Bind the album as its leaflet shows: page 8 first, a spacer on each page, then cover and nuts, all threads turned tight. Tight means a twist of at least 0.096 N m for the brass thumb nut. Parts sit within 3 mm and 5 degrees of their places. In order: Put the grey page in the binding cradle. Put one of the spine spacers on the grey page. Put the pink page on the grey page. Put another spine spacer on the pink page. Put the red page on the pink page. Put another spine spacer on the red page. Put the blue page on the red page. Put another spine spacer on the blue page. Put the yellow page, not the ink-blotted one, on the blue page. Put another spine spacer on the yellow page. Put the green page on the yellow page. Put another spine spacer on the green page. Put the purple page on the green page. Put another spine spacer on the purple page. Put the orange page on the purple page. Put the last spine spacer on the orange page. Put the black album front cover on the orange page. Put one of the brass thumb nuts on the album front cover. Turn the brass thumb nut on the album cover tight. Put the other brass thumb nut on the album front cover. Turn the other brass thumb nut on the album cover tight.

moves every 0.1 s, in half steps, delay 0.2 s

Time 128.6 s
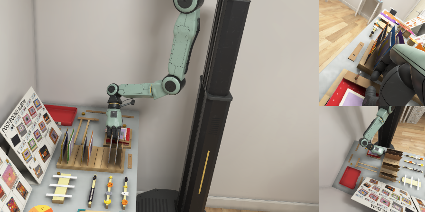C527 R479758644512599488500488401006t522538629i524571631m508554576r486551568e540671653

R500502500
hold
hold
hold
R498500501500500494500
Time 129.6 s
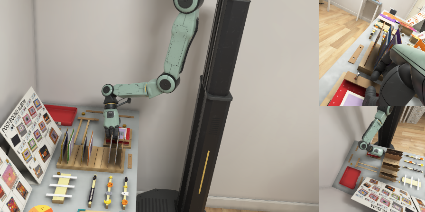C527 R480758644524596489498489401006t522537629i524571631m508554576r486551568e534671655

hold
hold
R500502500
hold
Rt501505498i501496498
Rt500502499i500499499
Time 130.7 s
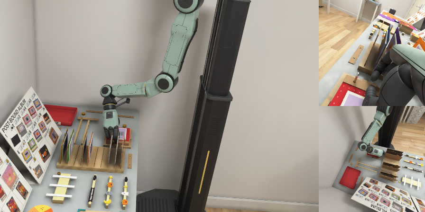C527 R480758644526596488498489401008t522536629i524572631m508554576r486551568e533671655

R494448509500504498500t500500499m500498509r500499506
R485436519500508494500m500500507r500499506
R461438540498522483500m500501505r500499506
R438448557496534476500m500501504r500499505
R435456562496534474500r500499503
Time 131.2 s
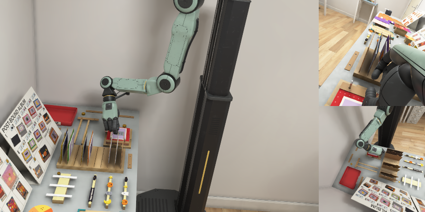C527 R475744649530594486488489401010t522536628i523577631m508552587r487549577e533671656

R445462554498530477500
R459470539498524485500
R475480525498516491500
R487490511
R495498503500502498500
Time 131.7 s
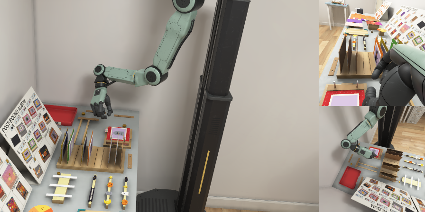C527 R462734661541587473461490408010t522536628i523577631m508553589r487548580e519667666

hold
hold
hold
Rt501497505i499505507
Rt501485516i497520517
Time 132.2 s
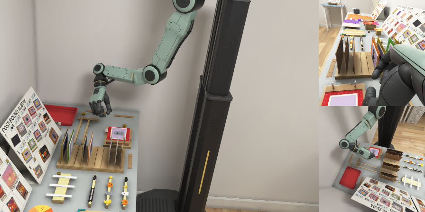C527 R462734662541587473460490409010t522536628i523577631m508553589r487548580e518667666

Rt500467520i496537518
Rt500459514i498537510
Rt499472505i500527500
Rt497485499
Rt497493498i500504499
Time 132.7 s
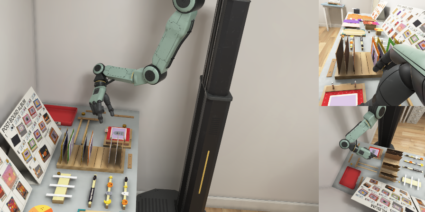C527 R462734662541587473460490409074t522494650i519621650m508553589r487548580e518667666

hold
Rt499503500i500498500
R503500497499504498500t500508501i500495502
R506500493497508495500t500511501i500493502
R508500492496514491500t500511500i500491501
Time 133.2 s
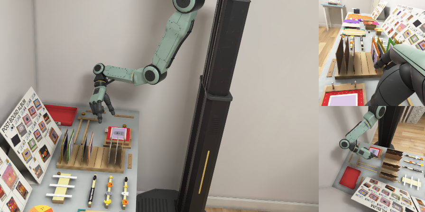C527 R462734661542586472459490409076t520492649i520623649m508553589r487548580e519667666

R511502490495518488500t500511500i500490500
R514502487493522488500t500510500i500490500
R515502483491526485500t500510500i500490500
R515502481491528485500t500511500i500490500
R517502482489528485500t500510500i500490500
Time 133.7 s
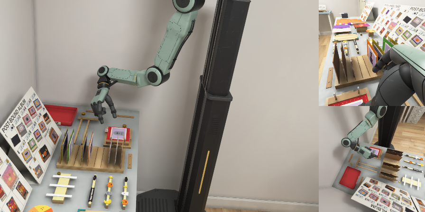C527 R466734657545578457440491421049t520511649i520605650m508553589r487548580e523668664

R518502484489528485500t500509500i500490500
R518504484489528487500t500509500i500489500
R517504484486528488500t500509500i500489500
R517502482485528488500t500509500i500489500
R519502482485528488500t500510500i501489500
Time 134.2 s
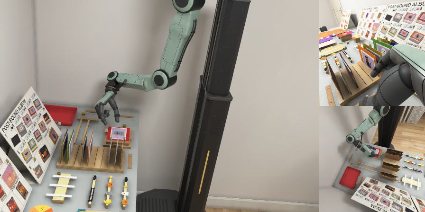C527 R470734652541568439421492439029t520524649i520590650m508553589r487548580e532670660

R518502484486528488500t500510500i501489500
R518504484486528490500t500510500i501489500
R518504484484528492500t500506500i500494500
R521504483484526492500t500504500i501494500
R521504481483526494500t500501499i500497499
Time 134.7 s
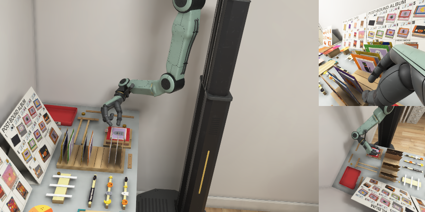C527 R475734646526552419406494466006t520538649i521574651m508553589r487548580e542671653

R519504480483528494500t500506498i501493498m500500499r500500499
R519504480483526494500t500502500i500499500m500500501r500501500
R519502482484522496500t500501500i500499500m500499500r500501500
R516502486488518497500t500505499i501495499m500500498r500500498
R511502488492514498500t499500500i500501500m499500500r500499500
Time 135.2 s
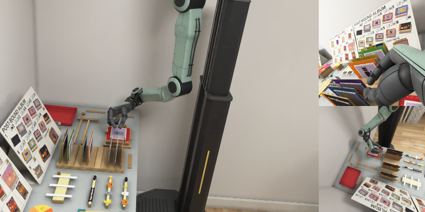C527 R479734641509539408401496489001t520541648i522570650m508552590r487549580e550671644

R508502492494510499500t500499501m500500501
hold
R500500498
hold
hold
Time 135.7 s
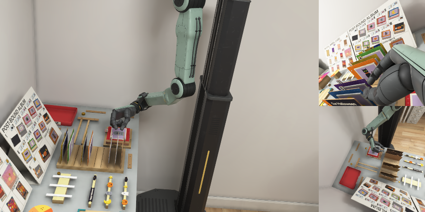C527 R481734639502534406400496497001t520541649i522570650m508552590r487548579e553670640

R501512488
R502524476
R502526469
R500522469
R501516471
